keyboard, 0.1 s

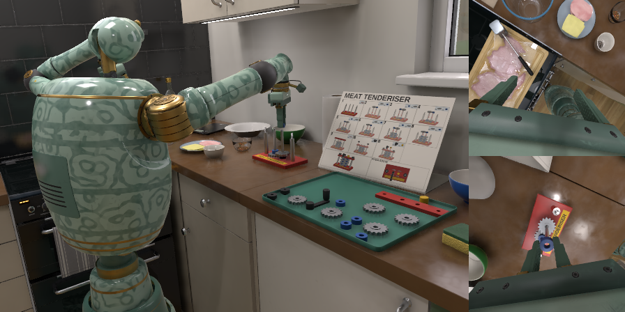R 157 294 1445, 0 100 0, -38 0 -92, 24. L -452 162 1550, 18 96 23, 78 0 -62, 110. Base. Camera 446, -2 27 96, 100 6 0

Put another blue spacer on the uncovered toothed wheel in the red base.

R> f3 x5
